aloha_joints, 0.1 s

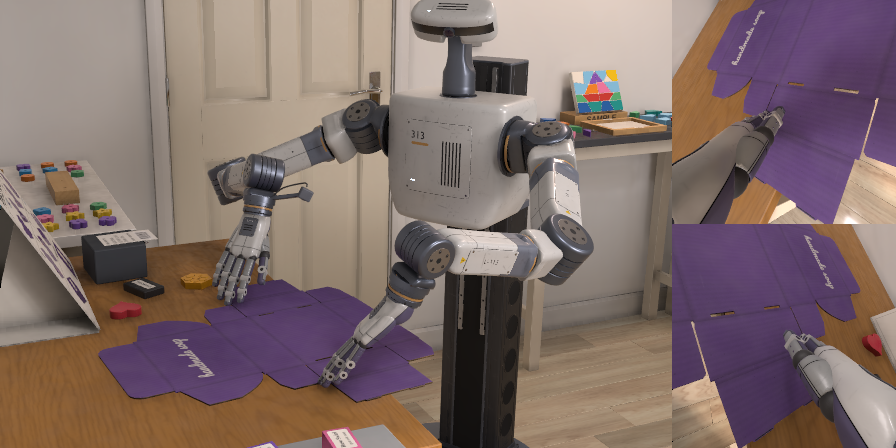R joints 49 53 -49 122 57 -92 44, 467 -210 836, -25 -5 -97, 95 19 -26, 30, tips 55 104 74, 26 143 97, 4 154 101, -18 145 97, -40 122 85. L joints 67 29 -48 58 70 -86 -41, 676 244 837, -11 24 -96, -48 84 27, 30, tips 55 -104 75, 27 -144 97, 3 -154 101, -17 -145 98, -39 -120 88. Torso joints 595. Base. Camera 1822 982 1493, -77 -57 -28, -59 80 0
[1.178, 0.499, -0.845, 1.020, 1.220, -1.503, -0.720, 0.31, 0.055, -0.104, 0.075, 0.027, -0.144, 0.097, 0.003, -0.154, 0.101, -0.017, -0.145, 0.098, -0.039, -0.120, 0.088, 0.855, 0.921, -0.858, 2.137, 0.990, -1.600, 0.769, 0.31, 0.055, 0.104, 0.074, 0.026, 0.143, 0.097, 0.004, 0.154, 0.101, -0.018, 0.145, 0.097, -0.040, 0.122, 0.085, 0.595, 0.000, 0.000, 0.000]

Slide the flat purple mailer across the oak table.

[1.203, 0.462, -0.867, 0.972, 1.234, -1.554, -0.803, 0.28, 0.056, -0.104, 0.074, 0.027, -0.144, 0.097, 0.008, -0.150, 0.105, -0.017, -0.145, 0.098, -0.040, -0.123, 0.085, 0.832, 0.965, -0.842, 2.194, 1.039, -1.621, 0.786, 0.28, 0.055, 0.104, 0.074, 0.026, 0.143, 0.097, 0.004, 0.148, 0.108, -0.018, 0.145, 0.097, -0.040, 0.122, 0.085, 0.595, 0.000, 0.000, 0.000]
